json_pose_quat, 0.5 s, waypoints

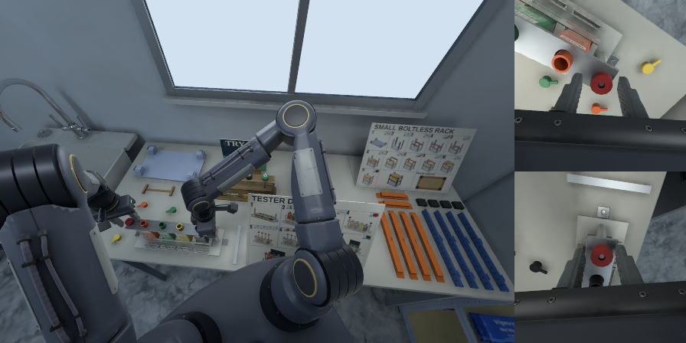R 347 -2 133, 0 0 -100, -96 29 0, 38. L 499 260 134, 0 0 -100, 10 99 0, 44. Base. Head -25 52. Camera 42 -31 799, 56 -26 -79, -42 -91 0
{"right": {"position": [0.347, -0.002, 0.133], "rotation": [0.002, 0.594, -0.804, 0.000], "gripper": 0.038}, "left": {"position": [0.499, 0.260, 0.134], "rotation": [0.002, 0.051, 0.999, 0.001], "gripper": 0.044}, "base": [0.000, 0.000, 0.000], "head": [-0.435, 0.909]}

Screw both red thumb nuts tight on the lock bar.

{"right": {"position": [0.347, -0.002, 0.132], "rotation": [0.003, 0.363, -0.932, 0.000], "gripper": 0.018}, "left": {"position": [0.499, 0.262, 0.134], "rotation": [0.001, 0.305, 0.952, 0.001], "gripper": 0.018}, "head": [-0.433, 0.909]}
